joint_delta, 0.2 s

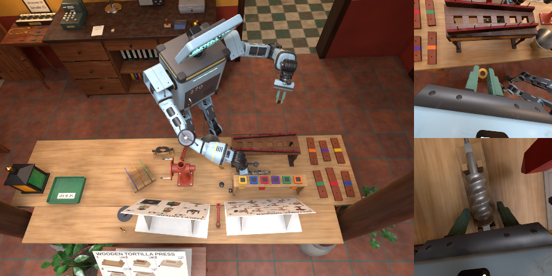R joints 77 9 -70 49 -118 62 -22, 636 -58 35, 24 25 -94, 84 -53 8, 62. L joints 50 65 -17 117 -91 82 -16, 454 314 291, 34 -46 -82, -81 -59 0, 19. Torso joints 479. Base. Camera 1004 -544 1454, -44 26 -86, 58 81 -5

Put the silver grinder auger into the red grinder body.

R500499500497502499495500 L500500500500500500500481 B500500500
